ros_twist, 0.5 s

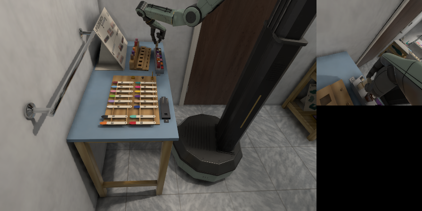R 534 -304 858, 0 -1 -100, -81 -59 0, 4, tips 14 39 148, 22 71 150, 8 53 81, -14 49 72. Base. Camera 328 937 1415, 9 -71 -69, -98 -18 6

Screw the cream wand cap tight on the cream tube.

twist: {linear: {x: 0.001, y: 0.000, z: 0.000}, angular: {x: 0.00, y: 0.00, z: -0.03}}
gripper: {position: 0.000}
thumb: {thumb_x: -0.016, thumb_y: -0.031, thumb_z: 0.009}
index: {index_x: -0.001, index_y: 0.026, index_z: 0.008}
middle: {middle_x: 0.000, middle_y: 0.000, middle_z: 0.000}
ring: {ring_x: 0.000, ring_y: 0.000, ring_z: -0.001}
cmd_vel: {linear: {x: 0.000, y: 0.000}, angular: {z: 0.000}}
